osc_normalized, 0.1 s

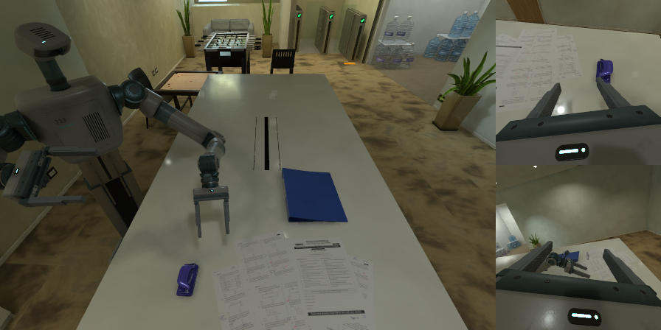R 563 -65 431, 60 80 -7, 73 -58 -36, 128. L 736 179 101, 62 -44 -65, -50 -86 11, 90. Camera 1192 -41 842, -57 50 -65, 67 74 -2

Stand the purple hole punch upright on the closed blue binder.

[0.000, 0.000, 0.000, 0.000, 0.000, 0.000, -1.00, 0.006, -0.142, -0.010, 0.041, 0.002, -0.065, -0.40]
